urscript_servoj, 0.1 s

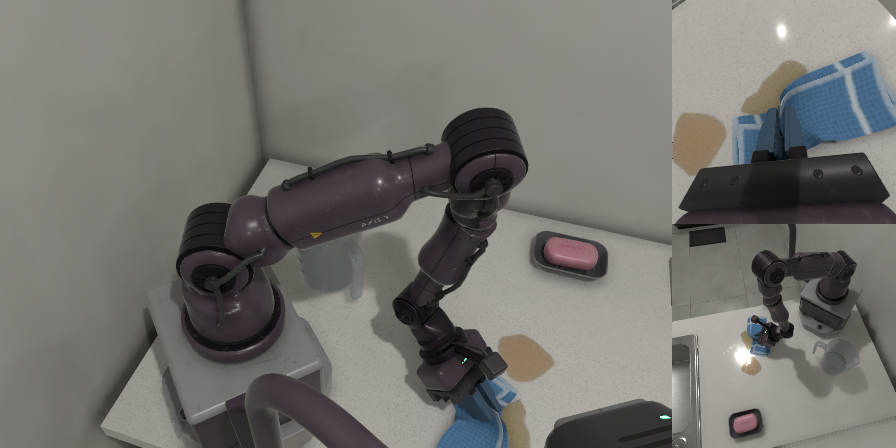R joints 27 59 10 133 -134 60 3, 280 -188 25, 27 -67 -69, -93 -37 0, 6. Camera -75 -451 813, 30 62 -72, 90 -45 -1
servoj([0.4708, 1.0282, 0.1735, 2.3133, -2.3420, 1.0491, 0.0475])
rq_move(237)

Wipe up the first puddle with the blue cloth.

servoj([0.5040, 1.0388, 0.1235, 2.2016, -2.3325, 0.9948, 0.0020])
rq_move(235)
